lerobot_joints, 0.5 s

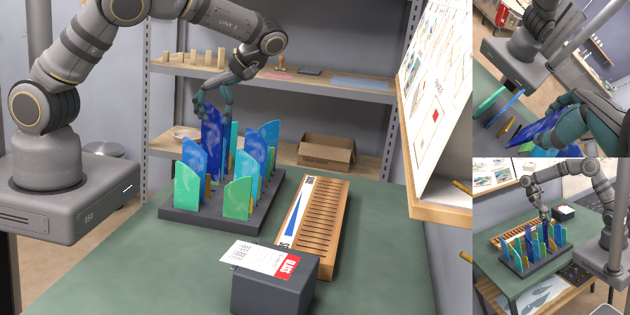R joints 3 31 46 86 5 98 -133, 329 223 204, 0 0 -100, -100 5 0, 40, tips 13 12 105, 17 54 104, 3 74 106. Torso joints 582. Base. Camera 652 -805 498, -23 91 -34, 96 27 8
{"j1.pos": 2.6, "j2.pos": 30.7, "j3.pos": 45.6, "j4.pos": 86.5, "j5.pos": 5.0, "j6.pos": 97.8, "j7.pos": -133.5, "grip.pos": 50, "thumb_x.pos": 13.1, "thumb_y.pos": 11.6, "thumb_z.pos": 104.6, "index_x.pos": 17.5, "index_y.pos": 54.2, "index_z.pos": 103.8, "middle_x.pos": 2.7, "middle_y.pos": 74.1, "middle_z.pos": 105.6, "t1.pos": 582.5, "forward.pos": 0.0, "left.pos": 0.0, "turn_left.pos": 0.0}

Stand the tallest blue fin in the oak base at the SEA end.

{"j1.pos": 12.2, "j2.pos": 23.7, "j3.pos": 41.4, "j4.pos": 86.2, "j5.pos": 16.4, "j6.pos": 94.8, "j7.pos": -120.7, "grip.pos": 31, "thumb_x.pos": 12.0, "thumb_y.pos": 26.4, "thumb_z.pos": 102.6, "index_x.pos": 17.5, "index_y.pos": 54.1, "index_z.pos": 103.8, "middle_x.pos": 4.1, "middle_y.pos": 59.5, "middle_z.pos": 103.3, "t1.pos": 582.5, "forward.pos": 0.1, "left.pos": 0.0, "turn_left.pos": 0.0}
